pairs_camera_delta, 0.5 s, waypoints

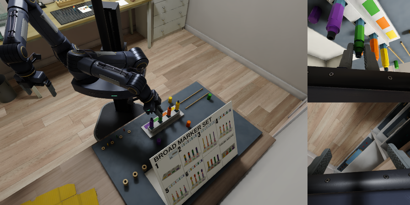R -528 -46 853, -2 62 79, 100 8 -4, 110. L 33 53 917, 47 59 66, 12 -78 61, 20. Base. Camera 1726, 2 -62 -78

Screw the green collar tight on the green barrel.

R: position x=+0 y=+0 z=+0 rotation rx=-0.1 ry=+0.0 rz=+0.0 | L: position x=+0 y=+0 z=+0 rotation rx=-0.1 ry=+0.0 rz=+0.0 grip=+11 | base forward=+0 left=+0 turn_left=+0.0
